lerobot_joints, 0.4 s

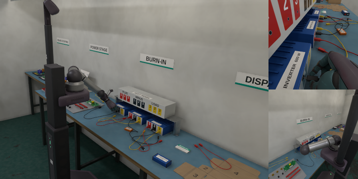R joints -64 95 -48 83 15 30 151, 563 91 38, 54 -7 -84, -14 -99 0, 0, tips 8 37 123, 15 60 127, 6 45 63, -10 43 56, -22 41 51. Torso joints 857. Base. Camera -694 -1472 887, 66 69 -29, 74 -68 5
{"j1.pos": -63.9, "j2.pos": 95.4, "j3.pos": -48.1, "j4.pos": 82.8, "j5.pos": 15.1, "j6.pos": 29.9, "j7.pos": 151.2, "grip.pos": 0, "thumb_x.pos": 8.0, "thumb_y.pos": 36.9, "thumb_z.pos": 122.6, "index_x.pos": 15.5, "index_y.pos": 59.7, "index_z.pos": 126.6, "middle_x.pos": 6.5, "middle_y.pos": 44.7, "middle_z.pos": 63.3, "ring_x.pos": -10.2, "ring_y.pos": 42.6, "ring_z.pos": 56.2, "little_x.pos": -21.8, "little_y.pos": 41.4, "little_z.pos": 51.2, "t1.pos": 857.2, "forward.pos": 0.0, "left.pos": 0.0, "turn_left.pos": 0.0}

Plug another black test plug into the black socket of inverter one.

{"j1.pos": -68.0, "j2.pos": 96.4, "j3.pos": -47.3, "j4.pos": 89.0, "j5.pos": 15.1, "j6.pos": 21.5, "j7.pos": 151.2, "grip.pos": 11, "thumb_x.pos": 13.2, "thumb_y.pos": 29.1, "thumb_z.pos": 123.6, "index_x.pos": 14.5, "index_y.pos": 65.2, "index_z.pos": 125.7, "middle_x.pos": 6.5, "middle_y.pos": 43.7, "middle_z.pos": 68.0, "ring_x.pos": -10.2, "ring_y.pos": 41.6, "ring_z.pos": 60.2, "little_x.pos": -21.8, "little_y.pos": 40.3, "little_z.pos": 54.8, "t1.pos": 857.2, "forward.pos": 0.3, "left.pos": 0.0, "turn_left.pos": 0.0}
